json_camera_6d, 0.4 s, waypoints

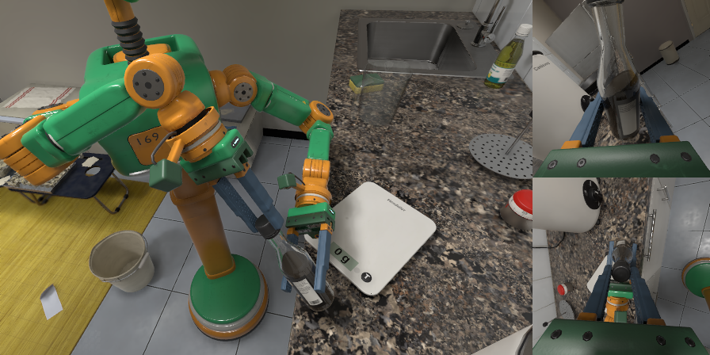R -3 63 412, 52 75 42, -79 23 57, 30. L 59 171 461, -19 80 -57, -79 21 57, 50. Camera 1597, -5 -68 -73
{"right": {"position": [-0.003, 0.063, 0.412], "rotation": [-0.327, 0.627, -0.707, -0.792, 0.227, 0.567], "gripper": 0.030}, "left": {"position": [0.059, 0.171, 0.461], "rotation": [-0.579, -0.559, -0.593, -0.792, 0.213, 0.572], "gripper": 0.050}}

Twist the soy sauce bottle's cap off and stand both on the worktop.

{"right": {"position": [-0.003, 0.063, 0.412], "rotation": [0.405, 0.216, -0.888, -0.756, 0.626, -0.192], "gripper": 0.000}, "left": {"position": [0.059, 0.170, 0.461], "rotation": [-0.578, -0.559, -0.594, -0.792, 0.208, 0.574], "gripper": 0.040}}
